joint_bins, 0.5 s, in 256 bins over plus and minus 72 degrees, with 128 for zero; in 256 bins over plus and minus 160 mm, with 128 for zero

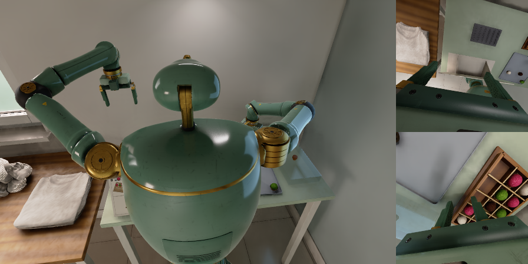R joints 87 49 -109 80 -113 78 -128, 506 -350 85, 1 -1 -100, 67 74 0, 42. L joints 137 51 -112 101 159 -121 88, 425 277 433, 0 0 -100, 0 -100 0, 110. Torso joints 416. Base. Camera -433 5 891, 79 -5 -61, -9 -100 -3

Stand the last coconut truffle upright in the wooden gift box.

128 140 124 179 104 130 172 97 128 128 128 128 128 128 128 255 128 128 128 128
